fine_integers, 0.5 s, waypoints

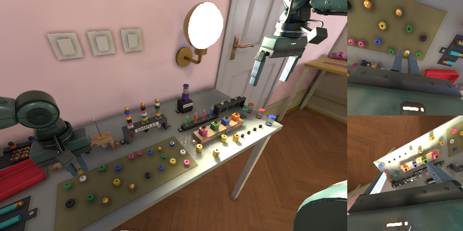R 439 -445 1032, 0 0 -100, 0 100 0, 110. L 424 159 841, 1 -1 -100, -23 97 -1, 16. Base. Camera 113 -26 1209, 77 -24 -59, -30 -96 0
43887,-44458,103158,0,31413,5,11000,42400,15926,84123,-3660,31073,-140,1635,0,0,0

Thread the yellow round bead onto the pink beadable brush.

43943,-44466,103191,-2,31413,-1,11000,49250,21130,93123,-3661,31082,-137,0,31,-50,0
